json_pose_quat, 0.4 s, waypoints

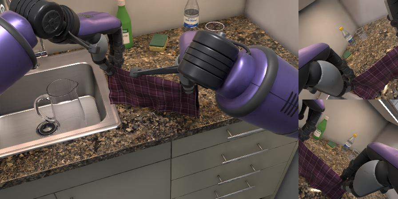R 744 -28 167, 28 -7 -96, 89 -36 29, 0, tips 25 69 218, 42 89 220, 11 92 219, -18 75 98, -39 73 89. L 891 179 164, 16 -10 -98, -76 63 -19, 0, tips 27 -70 219, 42 -90 220, 12 -92 221, -18 -75 98, -39 -74 89. Camera 113 202 713, 73 -13 -67, -21 -98 -4
{"right": {"position": [0.744, -0.028, 0.167], "rotation": [0.108, 0.820, 0.554, 0.097], "gripper": 0.000, "thumb": [0.025, 0.069, 0.218], "index": [0.042, 0.089, 0.220], "middle": [0.011, 0.092, 0.219], "ring": [-0.018, 0.075, 0.098], "little": [-0.039, 0.073, 0.089]}, "left": {"position": [0.891, 0.179, 0.164], "rotation": [0.053, -0.425, 0.900, -0.080], "gripper": 0.000, "thumb": [0.027, -0.070, 0.219], "index": [0.042, -0.090, 0.220], "middle": [0.012, -0.092, 0.221], "ring": [-0.018, -0.075, 0.098], "little": [-0.039, -0.074, 0.089]}}

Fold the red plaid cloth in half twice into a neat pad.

{"right": {"position": [0.733, -0.022, 0.165], "rotation": [0.118, 0.828, 0.540, 0.093], "thumb": [0.028, 0.091, 0.211], "index": [0.039, 0.078, 0.216], "middle": [0.010, 0.083, 0.215], "little": [-0.038, 0.073, 0.089]}, "left": {"position": [0.893, 0.180, 0.166], "rotation": [0.052, -0.407, 0.908, -0.090], "thumb": [0.029, -0.091, 0.212], "index": [0.039, -0.081, 0.216], "middle": [0.011, -0.081, 0.215], "ring": [-0.018, -0.076, 0.097], "little": [-0.038, -0.073, 0.090]}}
